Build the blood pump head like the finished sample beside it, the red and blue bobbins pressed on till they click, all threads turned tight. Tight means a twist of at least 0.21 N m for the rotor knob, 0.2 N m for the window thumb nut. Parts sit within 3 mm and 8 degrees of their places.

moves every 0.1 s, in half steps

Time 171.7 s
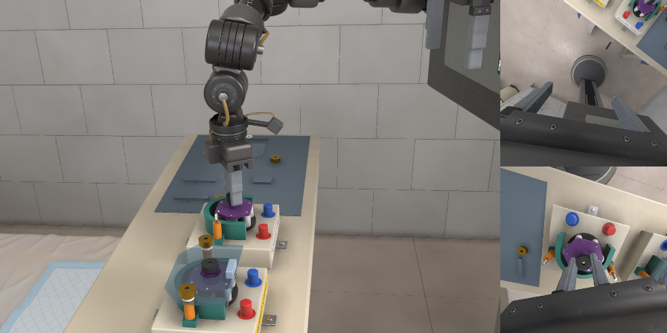C525 R485631499500600500527500404031e505540552 L570557463500600500483500599110e576477397

hold
hold
hold
hold
R502500499500454500500
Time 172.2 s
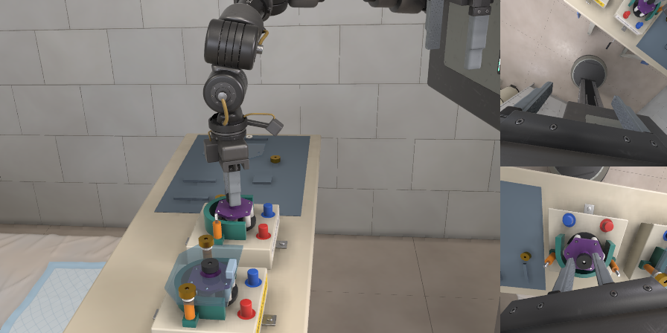C525 R485631499500600500523500403033e505540552 L570557463500600500483500599110e576477397

R502500499500408500500
R500498500501386502500e505470491
R500498500500384500500
R500498500500386500500
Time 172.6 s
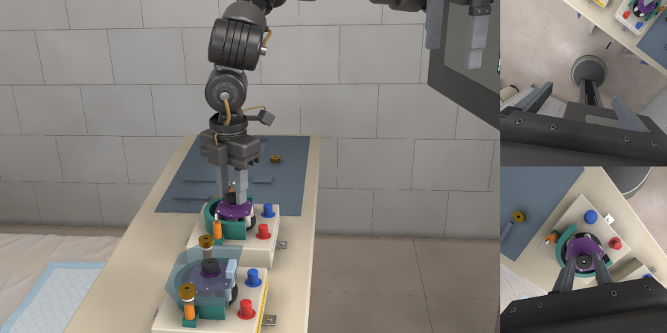C525 R485631499499600500582500443033e506535550 L570557463500600500483500599110e576477397

R500500500500386500500e507472487
R500500500500386500500
R500500500500386500500
R501500502502386499500e505486491
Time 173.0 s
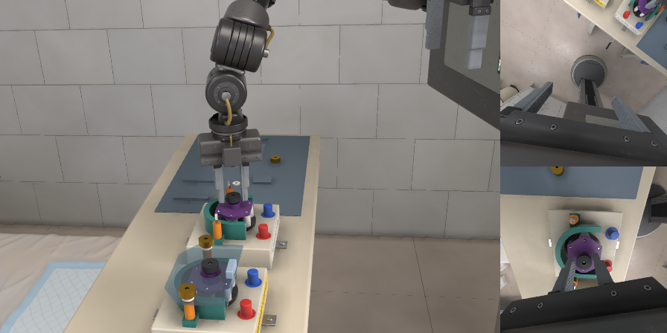C525 R485631499500600500597500522033e508530548 L570557463500600500483500599110e576477397

R500498500501384502500e503490495
R500500500500386500500e500498500
R500500500500386500500e498504501
R500500500500386500500e500502500
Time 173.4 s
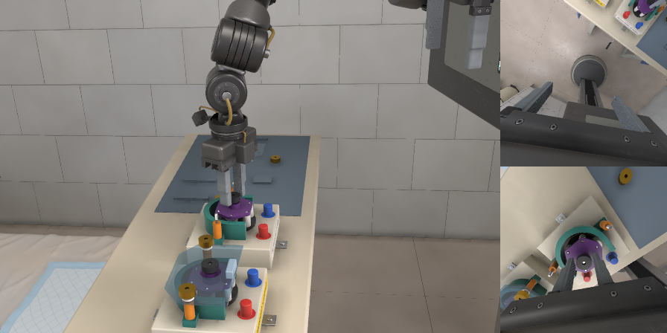C525 R485631499500600500549500587033e508529547 L570557463500600500483500599110e576477397

R501500502500384500500e500500500
R501500502500384500500e500498500
R500500500500384500500e500500500
R500500500500384500500e500500497
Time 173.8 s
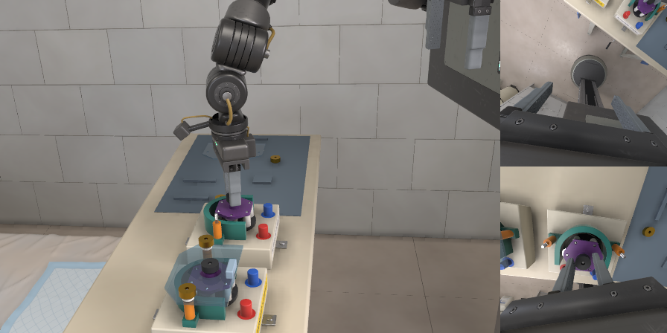C525 R485631499500600500467500595033e508529547 L570557463500600500483500599110e576477397

R500498500500386500500e500500497
R500500500500384500500e500500500
R500500500500384500500e500500500
R500500500500384500500e500500500
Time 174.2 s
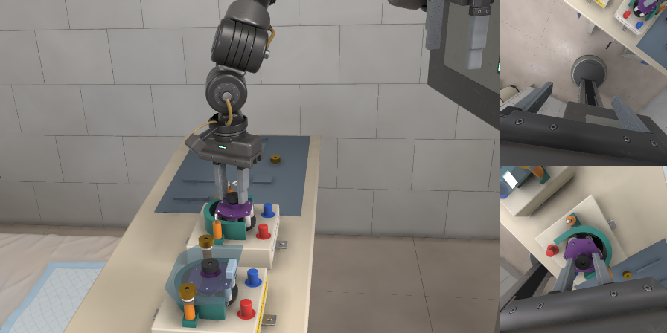C525 R485631499500600500408500539033e508528547 L570557463500600500483500599110e576477397

R500500500500386500500e500500500
R500500500500386500500e500500500
R500498500500384500500e500500500
R500500500500384500500e500500500
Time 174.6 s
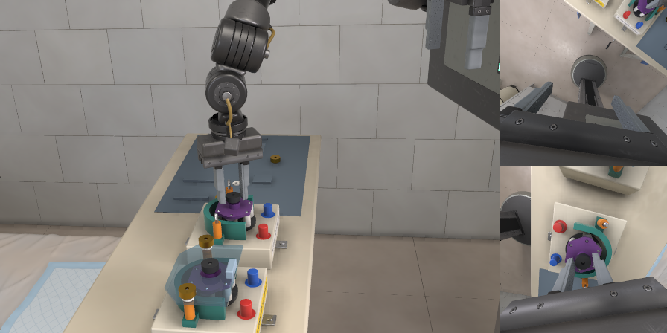C525 R485631499500600500409500458033e508528547 L570557463500600500483500599110e576477397

R500500500500384500500e502494496
R500500500501386502500
R501498502501394502500
R501498502500432500500
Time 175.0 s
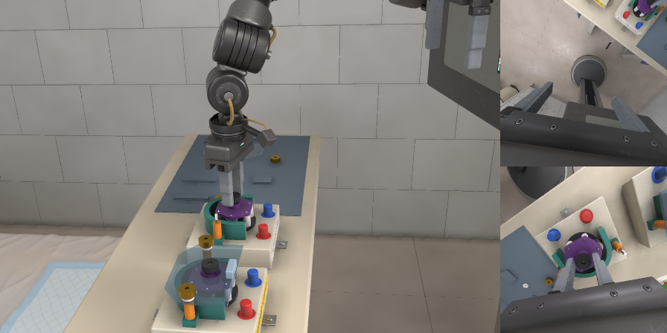C525 R485631499499600500468500405033e510525545 L570557463500600500483500599110e576477397

hold
hold
R498500501500500500467
R500500500
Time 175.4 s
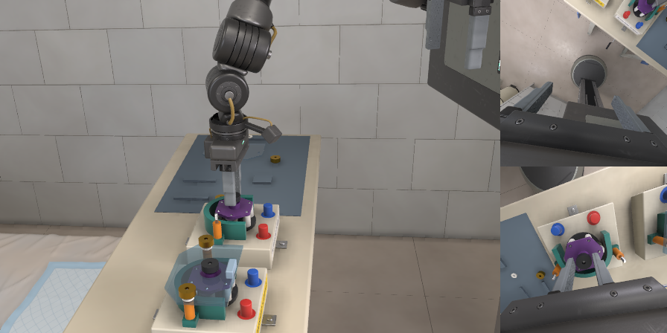C525 R485631499499600500480500402028e510525545 L570557463500600500483500599110e576477397

hold
hold
hold
hold
R500500500502548499500
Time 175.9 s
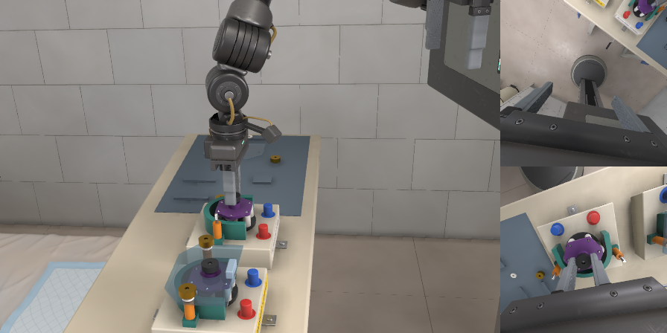C525 R485631499499600500477500403027e510525545 L570557463500600500483500599110e576477397

R500500500500594500500
R500500500500614500500
R500500500500614500500
R500500500500614500500
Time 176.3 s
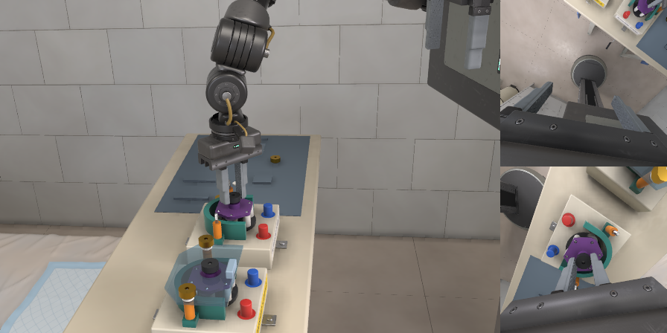C525 R485631499500600500413500450027e508530548 L570557463500600500483500599110e576477397

R500500500500616500500
R500500500498616501500
R499500498498616501500
R499500498498614501500
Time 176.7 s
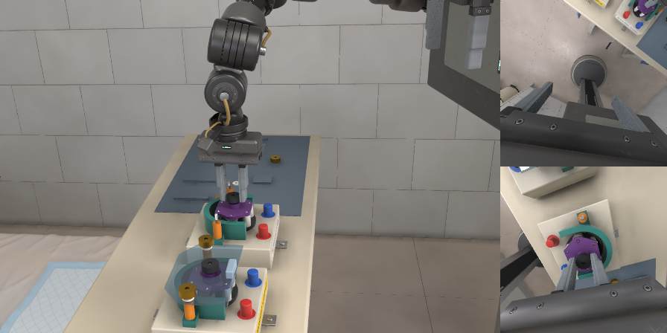C525 R486631499500600501405500531027e506536551 L570557463500600500483500599110e576477397

R499500498498612501500
R497500500498614501500e498508507
R497500500498616501500e500498500
R497500500500614503500e500500500
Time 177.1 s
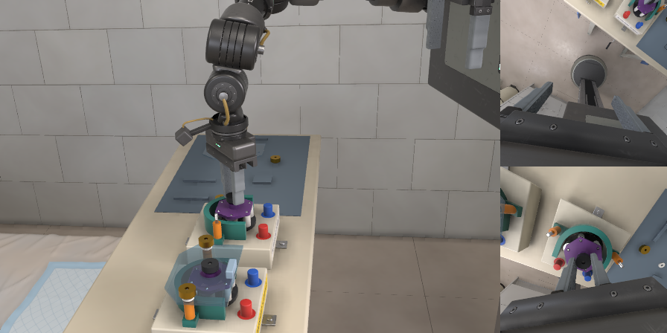C525 R486631499500600500459500591027e506539552 L570557463500600500483500599110e576477397

R497500500500616503500e502494499
R497500500498616501500
R497500500500614500500e500500500
R496500501500614500500e500498500
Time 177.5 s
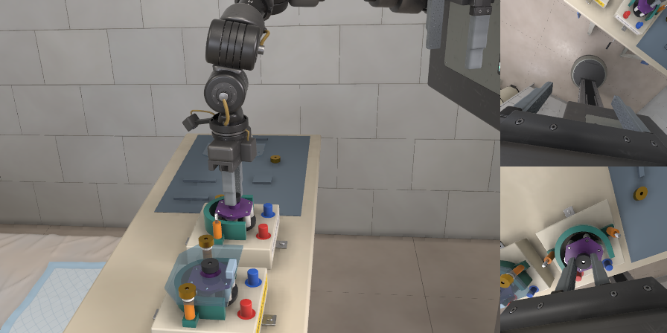C525 R486631498500600500531500595027e506539552 L570557463500600500483500599110e577477397

R497500502500614503500e500496500
R497500502500616503500e500496503
R497500502498616501500e500498503
R497500502498616501500e500496503
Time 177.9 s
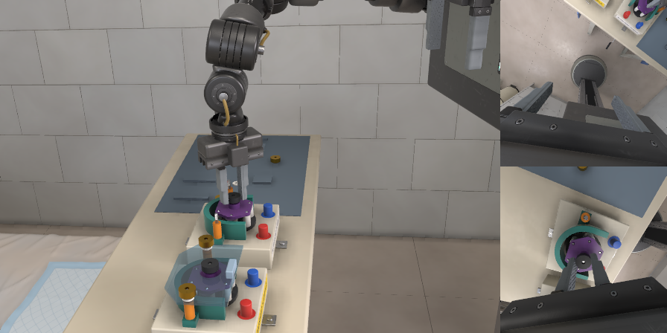C525 R486631498500600500595500531027e506539551 L570557463500600500483500599110e576477397

R498500501498616501500e500500500
R498498501501614502500e500500500
R500498503501614502500e500496503
R500498503501614502500e500498503
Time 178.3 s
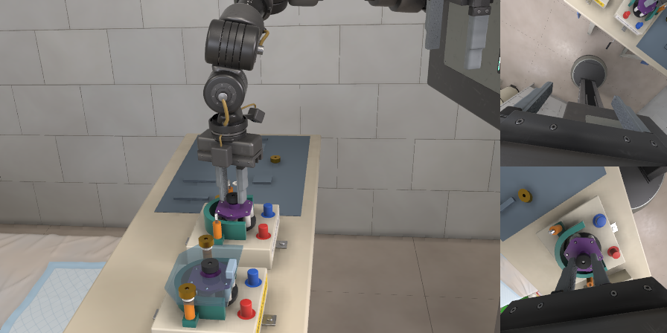C525 R485631498500600500587500451027e506539551 L570557463500600500483500599110e576477397

R500498503501616502500e500498503
R500498503501614502500e500502500
R500498503501606502510
R501498502501570502506
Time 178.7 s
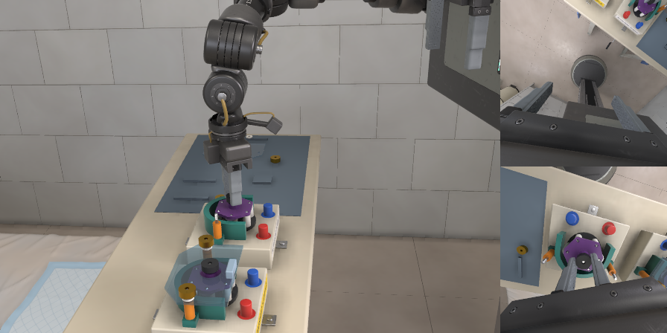C525 R485631498500600500527500404027e505540552 L570557463500600500483500599110e576477397

R501498502501528502500
hold
hold
hold
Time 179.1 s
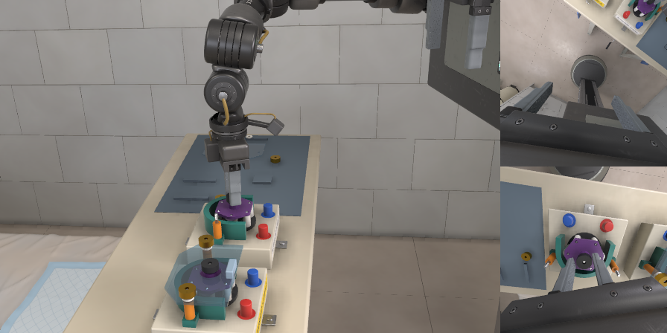C525 R486631499499600501522501402033e505541552 L570557463500600500483500599110e576477397

hold
hold
R500500500
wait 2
R500500500500456500500e502484499
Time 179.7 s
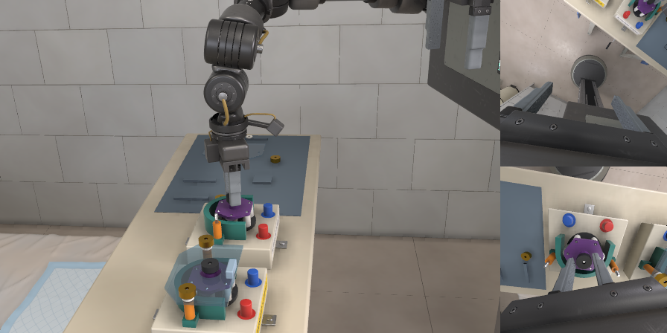C525 R485631499499600501522501403033e505541552 L570557463500600500483500599110e576477397

R500500500500410500500
R500498500500390500500
R500500500500392500500e505472491
R500500500500390500500
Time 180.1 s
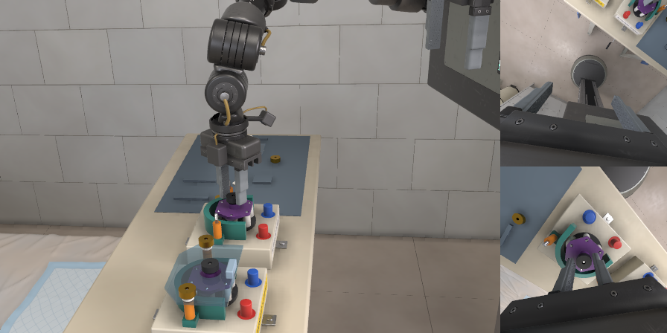C525 R485631499499600500580501440033e506536551 L570557463500600500483500599110e576477397

R500500500502388499500
R500498500502390499500
R500498500500390500500e507474489
R500500500500390500500
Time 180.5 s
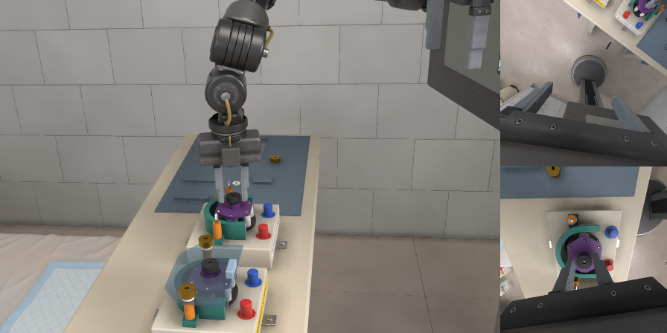C525 R485631498499600500598500518033e508531548 L570557463500600500483500599110e576477397

R501500502500392500500e503488495
R501500502500390500500e502494499
R500500500500390500500e500498500
R500500500500390500500e500500500
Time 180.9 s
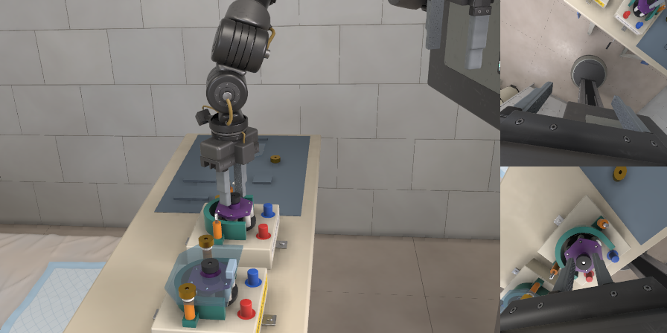C525 R485631499499600500556500583033e508529547 L570557463500600500483500599110e576477397

R500500500500390500500e500500500
R501500502502390499500e502496499
R500498500500390500500e500500500
R500498500500390500500e498504501
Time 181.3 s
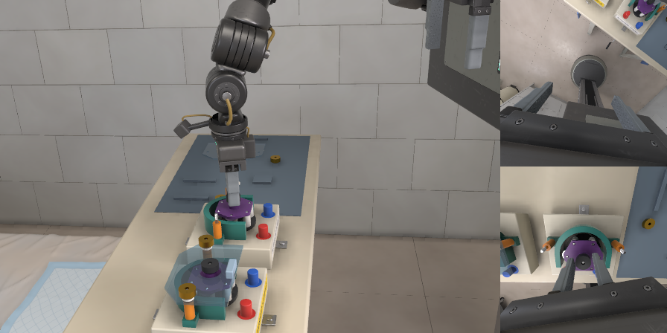C525 R485631499500600500479500598033e508528547 L570557463500600500483500599110e576477397

R500500500500390500500e500500500
R500500500500390500500e500500500
R500500500500390500500e502496499
R500500500500390500500e500500500
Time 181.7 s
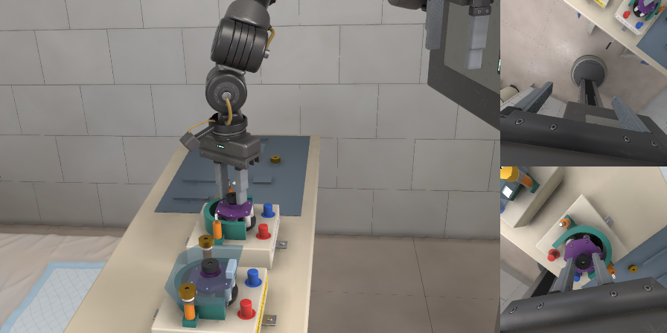C525 R485631499500600500416500554033e508528547 L570557463500600500483500599110e576477397

R502500499500396500500e498504501
R500500500500434500500
Re498504504
R501500502500496500500
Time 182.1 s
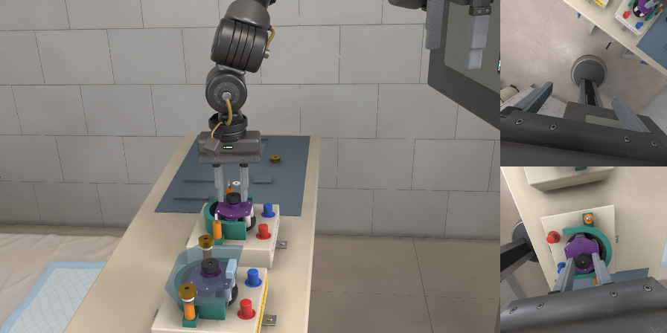C525 R485631499500600500400500507033e508529547 L570557463500600500483500599110e576477397

R501500502500500500467
hold
hold
hold
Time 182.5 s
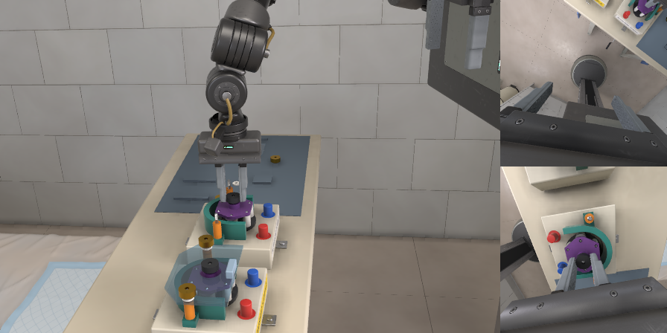C525 R486631499500600500400500506026e508529548 L570557463500600500483500599110e576477397

hold
hold
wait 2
R499500498501542502500
R499500498501582502500
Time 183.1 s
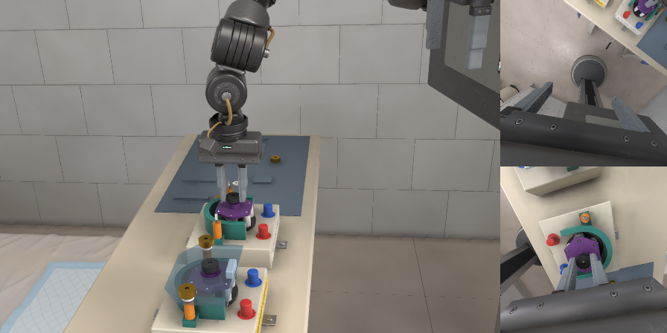C525 R486631499500600500401500516025e508530548 L570557463500600500483500599110e576477397

R499500498500600500500
R497500500498602501500
R497500500498602501500
R497500500500604503500
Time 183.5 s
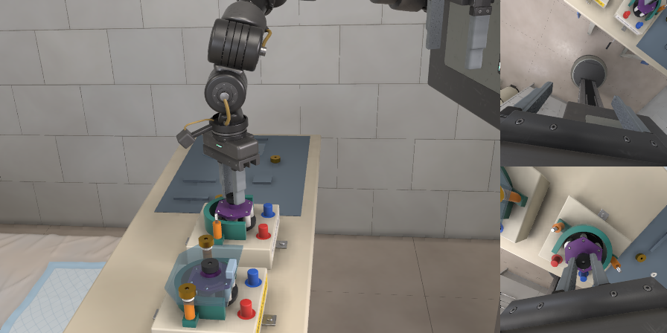C525 R486631499500600500445500583025e506536550 L570557463500600500483500599110e576477397

R497500500500602503500
R497500500498602501500e498514504
R497500500498602501500e500500503
R498500501498602501500
